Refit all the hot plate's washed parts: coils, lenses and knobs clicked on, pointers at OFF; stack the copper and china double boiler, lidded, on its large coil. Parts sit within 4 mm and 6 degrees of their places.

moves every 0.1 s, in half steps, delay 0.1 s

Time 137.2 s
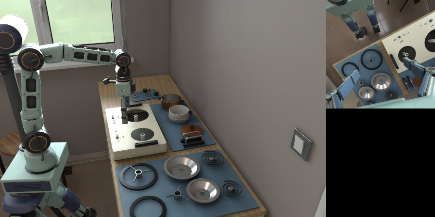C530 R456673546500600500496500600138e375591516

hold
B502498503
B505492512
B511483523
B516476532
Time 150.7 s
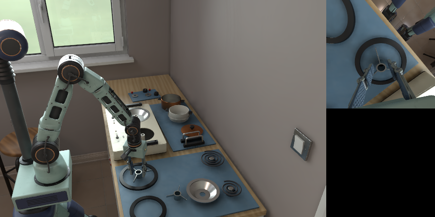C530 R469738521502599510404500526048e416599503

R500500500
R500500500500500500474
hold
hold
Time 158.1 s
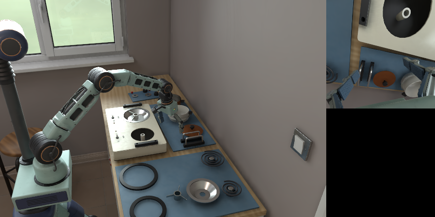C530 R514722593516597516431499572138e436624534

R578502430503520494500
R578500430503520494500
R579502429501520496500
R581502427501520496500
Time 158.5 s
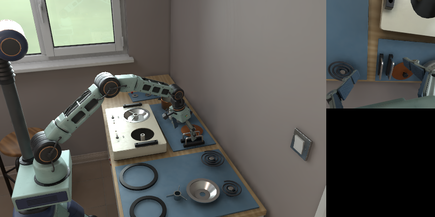C530 R532722577521597516442499582138e443628529

R578502430503520494500
R579502432503522494500
R579502432503522494500
R577510432503520494500
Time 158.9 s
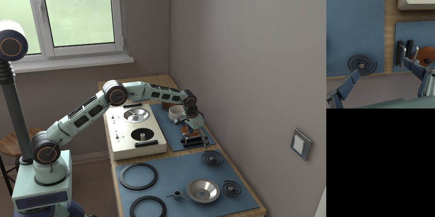C530 R549722562526596513456499590138e451635524

R564530442501522493500
R548552457501522493500
R527554479501516496500
R510544493500508497500
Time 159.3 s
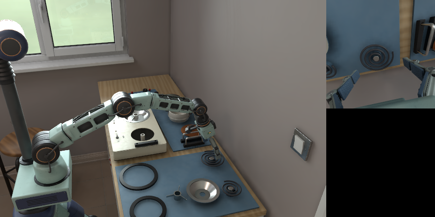C530 R563729549531594510472499596138e458647520

R501522501
R499508501
hold
hold
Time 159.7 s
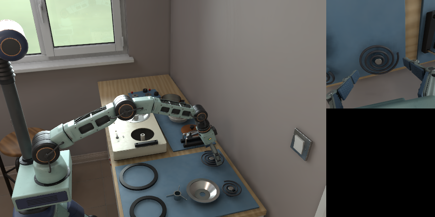C530 R565735548533594509475500597138e459649520

R500508503
R502518504
R500524503
R500520500
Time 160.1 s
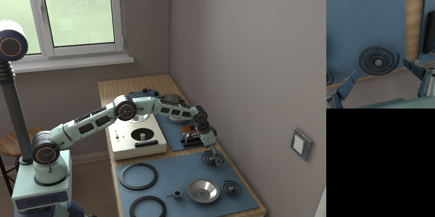C530 R565737549533594509475500597138e459650521

R500512500
hold
hold
R500500500500500500481
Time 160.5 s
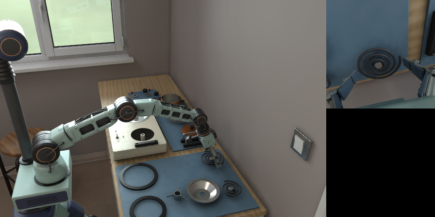C530 R565740549533594509475500597138e460652521

R500500500
hold
hold
hold
